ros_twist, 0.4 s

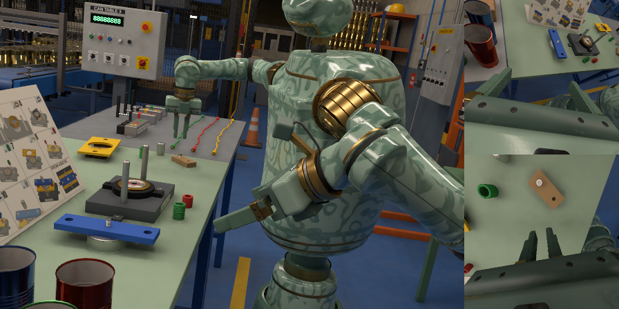R 345 -406 118, 0 1 -100, -100 -1 0, 19. L 309 462 215, 59 -55 -59, -60 -79 14, 110. Base. Camera 466 1118 470, -19 -95 -25, -98 16 13

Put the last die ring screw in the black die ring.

right_twist: {linear: {x: -0.036, y: -0.185, z: -0.068}, angular: {x: 0.01, y: 0.01, z: 0.14}}
right_gripper: {position: 0.019}
left_twist: {linear: {x: 0.000, y: 0.000, z: 0.000}, angular: {x: 0.00, y: 0.00, z: 0.00}}
left_gripper: {position: 0.110}
cmd_vel: {linear: {x: 0.000, y: 0.000}, angular: {z: 0.000}}
